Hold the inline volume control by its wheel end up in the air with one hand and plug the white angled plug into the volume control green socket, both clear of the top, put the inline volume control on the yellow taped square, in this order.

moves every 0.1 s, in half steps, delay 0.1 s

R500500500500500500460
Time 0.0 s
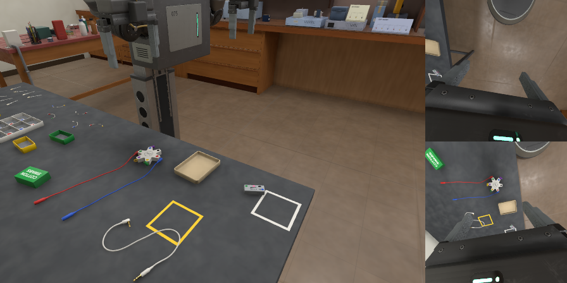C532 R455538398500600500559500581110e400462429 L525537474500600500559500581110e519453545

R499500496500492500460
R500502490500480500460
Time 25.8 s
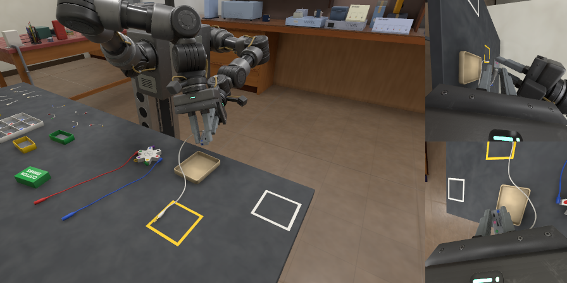C532 R494588386517588455406528518021e425510413 L498585400486519403470406486019e549557518

R481518440494500511500 L517480602e569464553
R473526413492498515500 L518480606
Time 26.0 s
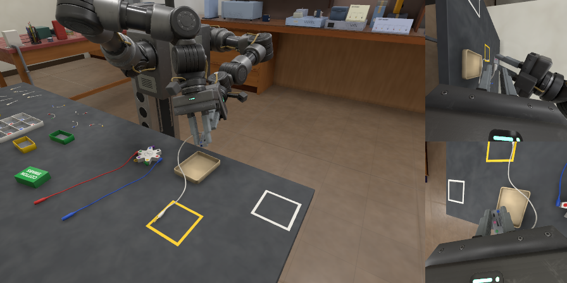C532 R493589383515588454405526518021e425512412 L499583409486518403470406486019e555553523

R464532389489498519500 L515482589
R462532377487498520500 L509488562
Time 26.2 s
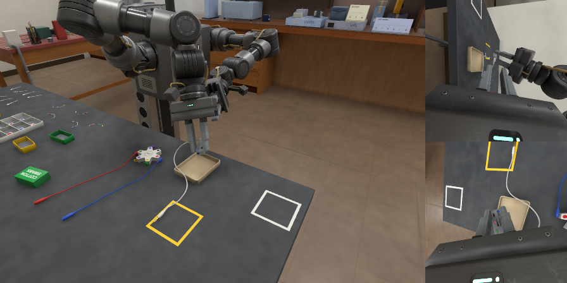C532 R491592374511587452404521517021e426514411 L501581419486518403470406486019e561551528

R459536372487498522500 L503494533
R460534375489496521500
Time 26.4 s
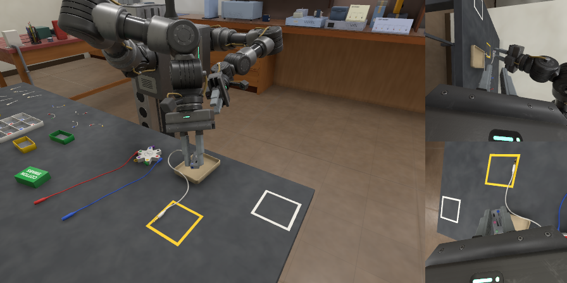C532 R487595363505586449402515515021e428517410 L502580424486518403470406486019e563550531

R462534379489496521500
R465530387489498519500
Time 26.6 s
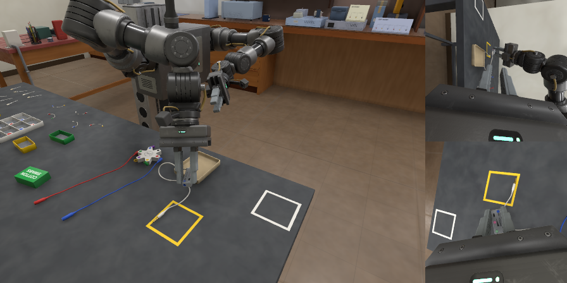C532 R483598351500585447401509514021e431520408 L502580425486518403470406486019e563550531

R471524411491498517500
R481514438494498511500e524528489
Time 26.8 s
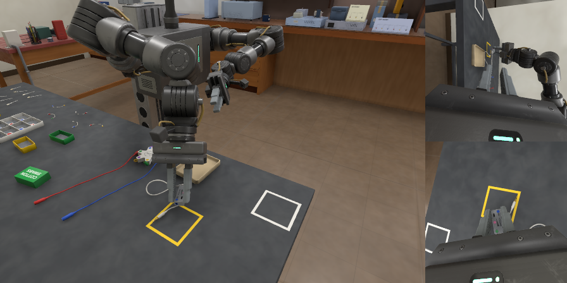C532 R480601340495583444401503513021e435523407 L502580425486519403470406486019e563550531

R491506468 L500498502
R496502487498500502500
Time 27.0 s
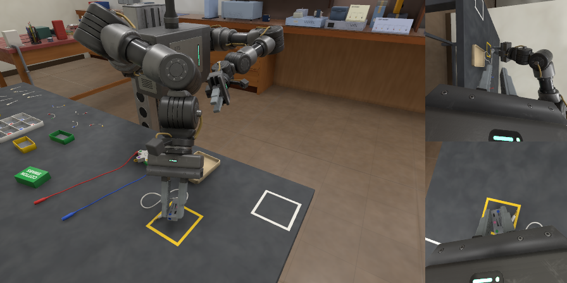C532 R479603335493582443401500512021e436525406 L502580425486519403470406486019e563550531

R500498498498500500500
R502498502
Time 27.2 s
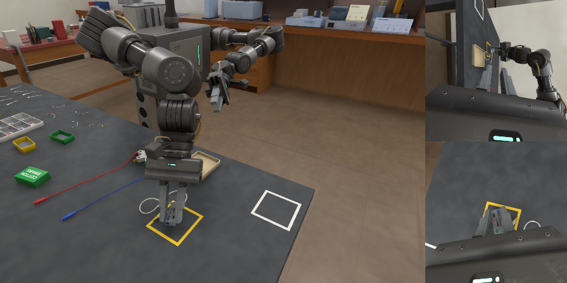C532 R478603334492581443401500512021e436525406 L502580425486519403470406486019e563550531

hold
hold
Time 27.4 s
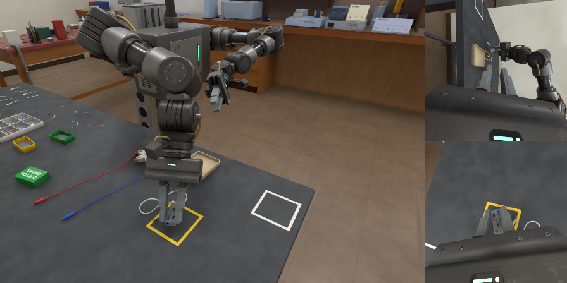C532 R478603335493581442401500512021e436525406 L502580425486519403470406486019e563550531

hold
R504508501
